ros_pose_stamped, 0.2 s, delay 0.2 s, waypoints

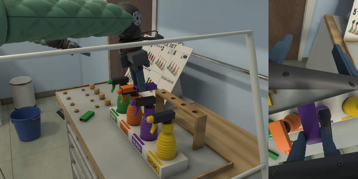R 853 -270 222, 20 5 -98, 29 -96 1, 28. L 647 503 148, 91 10 -40, 12 -99 1, 78. Base. Camera 752 -969 498, 11 92 -38, 99 -12 0
right_pose: {position: {x: 0.8529, y: -0.2697, z: 0.2219}, orientation: {x: -0.984, y: -0.148, z: -0.102, w: 0.013}}
right_gripper: {position: 0.0283}
left_pose: {position: {x: 0.6465, y: 0.5035, z: 0.1481}, orientation: {x: -0.836, y: -0.050, z: -0.545, w: 0.029}}
left_gripper: {position: 0.0783}
base: {forward: 0.0000, left: 0.0000, turn_left: 0.000}

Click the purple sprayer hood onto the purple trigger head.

right_pose: {position: {x: 0.8508, y: -0.2863, z: 0.2181}, orientation: {x: -0.983, y: -0.156, z: -0.101, w: 0.011}}
right_gripper: {position: 0.0000}
left_pose: {position: {x: 0.6467, y: 0.5031, z: 0.1483}, orientation: {x: -0.836, y: -0.050, z: -0.545, w: 0.029}}
